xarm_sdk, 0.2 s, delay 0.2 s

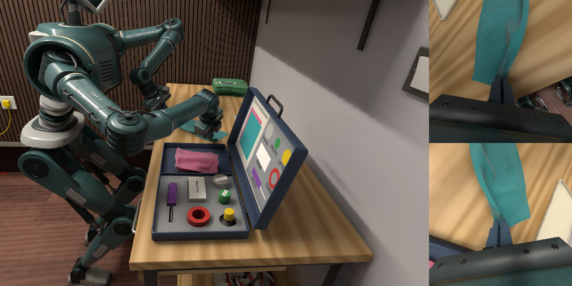R 497 -117 29, 16 52 -84, 62 61 49, 3. L 337 45 29, 52 14 -84, -62 -61 -49, 3. Base. Camera 374 -997 474, 14 87 -47, 99 -11 8
right.set_servo_cartesian([496.7, -116.9, 28.9, 149.7, -13.2, 142.0])
right.set_gripper_position(22)
left.set_servo_cartesian([337.4, 44.5, 29.2, -149.9, -13.5, -53.4])
left.set_gripper_position(25)
base.move(0.0, 0.0, 0.0)

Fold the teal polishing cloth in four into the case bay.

right.set_servo_cartesian([496.6, -116.5, 29.1, 149.7, -13.1, 142.0])
right.set_gripper_position(177)
left.set_servo_cartesian([337.5, 44.8, 29.4, -149.9, -13.4, -53.4])
left.set_gripper_position(179)
